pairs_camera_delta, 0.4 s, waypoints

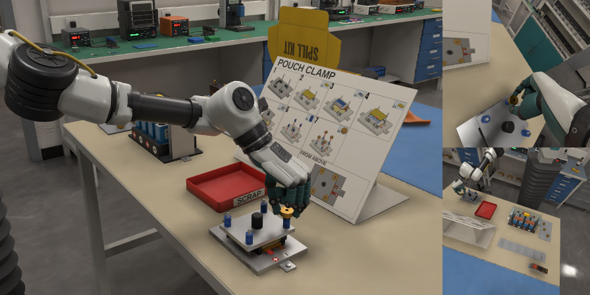R 123 116 829, 1 92 40, 91 15 -38, 10, tips 13 29 125, 17 64 126, 7 44 76, -10 40 68, -20 39 61. Base. Camera 514, -1 -92 -40

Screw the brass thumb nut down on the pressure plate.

position x=+0 y=+0 z=+0 grip=+7 thumb thumb_x=+2 thumb_y=-5 thumb_z=+0 index index_x=-2 index_y=+5 index_z=+0 middle middle_x=+0 middle_y=+0 middle_z=-1 ring ring_x=+0 ring_y=+0 ring_z=+0 little little_x=+0 little_y=+0 little_z=+0 | base forward=+0 left=+0 turn_left=+0.0
